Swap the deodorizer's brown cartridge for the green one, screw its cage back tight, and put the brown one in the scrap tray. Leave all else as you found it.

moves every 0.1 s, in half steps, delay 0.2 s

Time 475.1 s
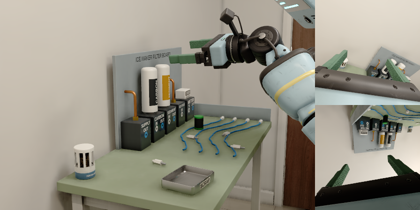C511 R638542669400507498504524403110e739583627 L515512490415507552548475584110e593558412

hold
B501501501
B502504504
B504508508
B506513513
B508517517
B509521520
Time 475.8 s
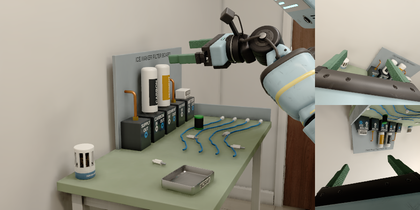C511 R635542668400507497505524403110e736583627 L514511487414507550547475584110e593558410

B511524523
B512527526
B514530530
B515532532
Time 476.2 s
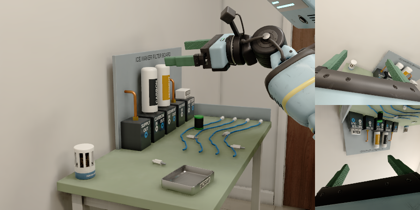C511 R621542659401507491511524404110e724583624 L511511471411507545542475587110e594558399

B516534534
B516536535
B516538537
B517538538
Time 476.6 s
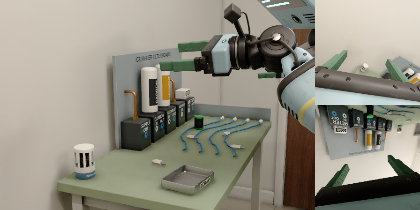C511 R598542643402507481520524405110e704583618 L507511445407507536534475591110e597558382

B517538538
B517538537
B517538537
B516536536
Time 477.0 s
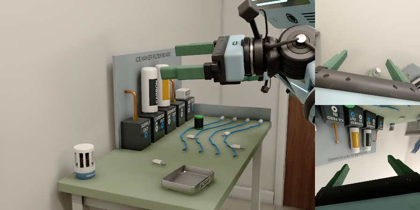C511 R574542620405507470531524408110e682583608 L505512413404507526523475594110e602559361

B515534534
B515532532
B514530529
B513528527
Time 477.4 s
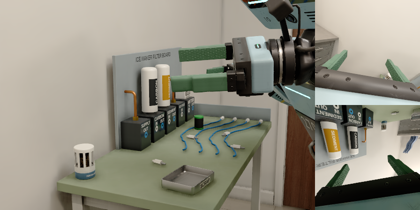C511 R553542597409507460541524412110e662583596 L508512383401507515513475596110e610559342

B511524524
B509520520
B508517516
B506513513
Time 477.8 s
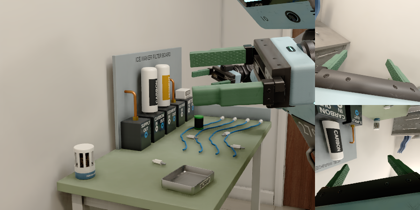C511 R538542577412507452548524416110e647583586 L511512361400507507505475597110e617559328

B504509509
B502504505
hold
hold
